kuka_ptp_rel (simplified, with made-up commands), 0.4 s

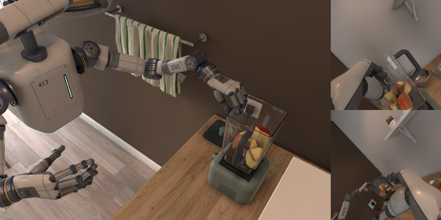R joints 22 28 18 112 -80 71 -140, 432 -145 1311, -7 100 -6, 98 8 19, 96, tips 15 -12 123, 21 106 124, 4 106 125, -13 107 122, -28 104 102. L joints 52 48 -19 84 55 -54 0, 630 315 1241, 53 -9 -84, -83 13 -54, 1, tips 15 -41 124, 20 -60 124, 4 -54 124, -12 -53 121, -28 -62 109. Torso joints 714. Camera 852 -304 1814, -47 57 -67, 77 64 0

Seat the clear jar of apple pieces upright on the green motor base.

L: PTP_REL {A1 0.04, A2 0.06, A3 -0.12, A4 -0.16, A5 0.61, A6 -0.13, A7 -0.65}
L: GRIP(0.5)
L: SET_index({index_x 1.1, index_y -1.1, index_z 0.7})
L: SET_little({little_x 0.0, little_y 1.3, little_z 0.0})
